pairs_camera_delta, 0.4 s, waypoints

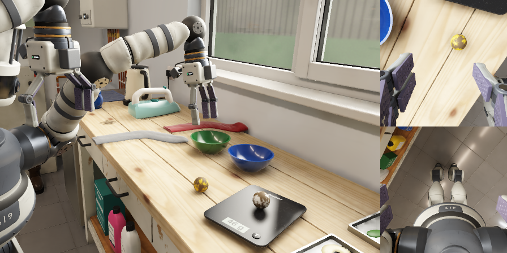R -255 -18 612, -3 95 31, -41 27 -87, 120. L 36 -29 850, 12 97 21, -50 24 -83, 72. Camera 439, 3 -95 -31

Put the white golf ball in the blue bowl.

R: position x=+0 y=+0 z=+0 rotation rx=+0.0 ry=+0.0 rz=+0.0 | L: position x=+93 y=+98 z=-84 rotation rx=-6.5 ry=+8.6 rz=-8.1
